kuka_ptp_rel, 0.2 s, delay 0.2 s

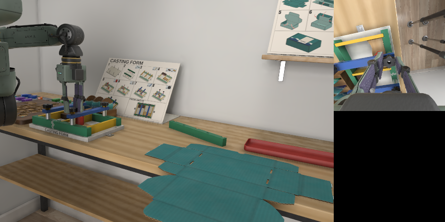R joints -72 111 56 135 -129 -96 30, 491 -29 959, 0 -1 -100, -98 20 0, 31. Torso joints 577. Base. Camera -202 -747 1173, 87 44 -22, 46 -89 6

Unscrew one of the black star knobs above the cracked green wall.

PTP_REL {A1 0.05, A2 -0.05, A3 0.26, A4 -0.35, A5 -0.08, A6 -0.21, A7 -24.68}
GRIP(1.4)
